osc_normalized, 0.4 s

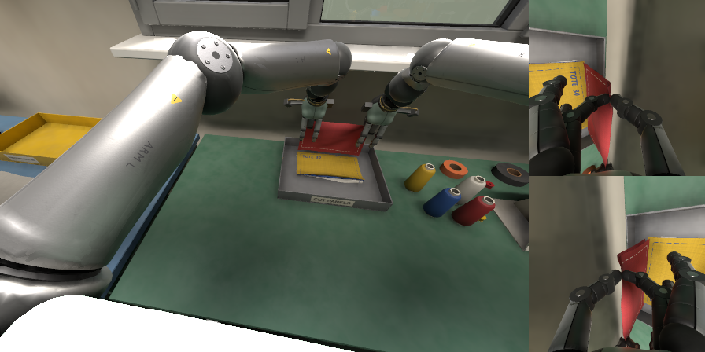R 783 -250 979, 57 0 -82, -82 0 -57, 0, tips 0 -2 144, 23 78 145, 0 15 144, -23 78 145. L 786 -50 978, 57 0 -82, 82 1 57, 0, tips 0 -1 143, 23 -77 145, 0 -17 145, -23 -77 145. Base. Camera 134 11 1373, 65 11 -75, 16 -99 0

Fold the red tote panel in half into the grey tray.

[0.010, 0.006, -0.069, 0.000, 0.014, -0.001, 1.00, 0.000, 0.000, 0.000, 0.000, 0.000, 0.000, 0.000, 0.000, 0.000, 0.000, 0.000, 0.000, 0.000, -0.004, -0.073, 0.013, 0.017, -0.014, 1.00, 0.000, 0.000, 0.000, 0.000, 0.000, 0.000, 0.000, 0.000, 0.000, 0.000, 0.000, 0.000, 0.000, 0.000, 0.000]
